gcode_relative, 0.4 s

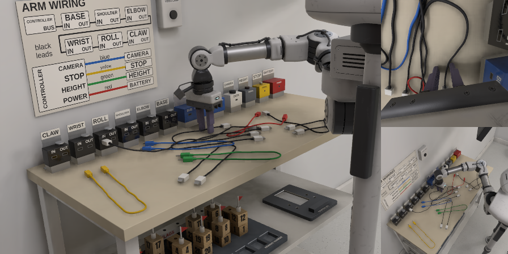R 722 2 16, 0 -5 -100, 100 5 0, 26. Base. Camera -255 920 460, 72 -63 -31, -67 -74 -6

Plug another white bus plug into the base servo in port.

G91 G1 X-0.7 Y-1.8 Z21.5 A-0.3 B0.0 C-0.3 S25.9
